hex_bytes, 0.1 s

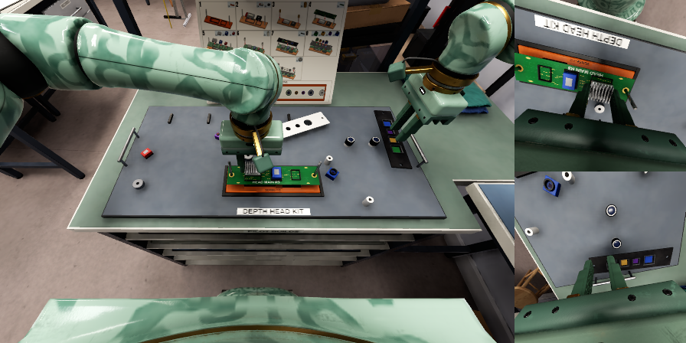R 333 342 325, -1 100 0, 1 0 100, 25. L -10 375 247, 0 100 0, -100 0 1, 35. Base. Head 0 58. Camera 454, 0 85 53, 100 0 0

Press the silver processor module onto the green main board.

800800800800800800C5F80880480C800800800C5C800800800800800
